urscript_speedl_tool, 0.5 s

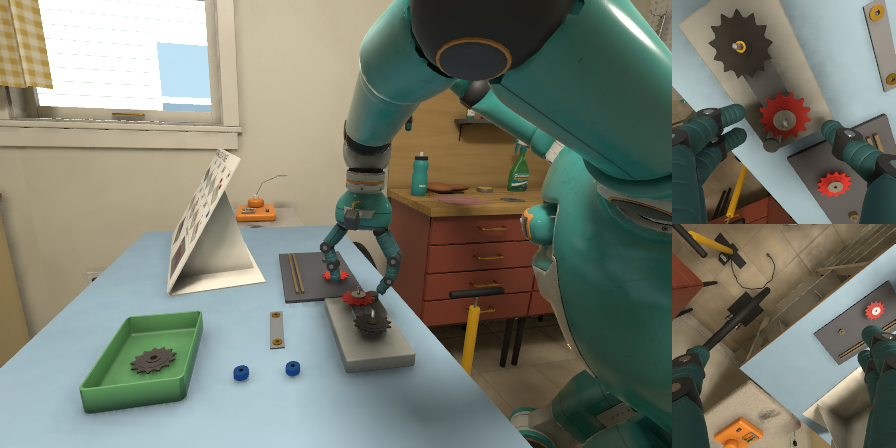R 167 -24 905, 0 100 0, -42 0 -91, 126, tips 0 -75 146, 12 74 147, -12 74 147. L 44 231 524, -1 100 1, -94 -2 35, 65, tips 0 41 145, 12 -41 146, -12 -41 147. Base. Camera 318, 1 26 97, 100 -3 0

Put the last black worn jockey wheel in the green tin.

speedl(in_tool([0.000, 0.000, 0.000, 0.00, 0.00, 0.00]), a=5) # right
rq_move(0) # right
set_thumb([0.000, 0.000, 0.000]) # right
set_index([0.000, 0.000, 0.000]) # right
set_middle([0.000, 0.000, 0.000]) # right
speedl(in_tool([0.117, -0.072, 0.038, 0.02, 0.01, -0.37]), a=5) # left
rq_move(123) # left
set_thumb([0.000, 0.000, 0.000]) # left
set_index([0.000, 0.000, 0.000]) # left
set_middle([0.000, 0.000, 0.000]) # left
set_base([0.000, 0.000, 0.000])
